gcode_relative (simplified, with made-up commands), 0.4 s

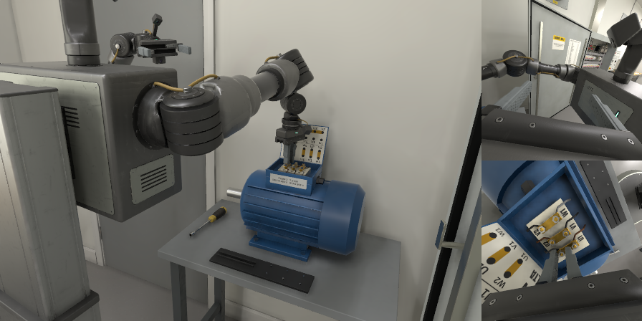R 675 -211 303, 0 0 -100, -96 29 0, 15. L 370 61 673, -46 -89 -7, -88 46 -6, 110. Base. Camera -394 -632 701, 81 47 -33, 51 -86 2

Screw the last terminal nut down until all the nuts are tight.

T1 G91 G1 X0.1 Y0.3 Z-0.8 A0.0 B0.0 C0.0 S0.3
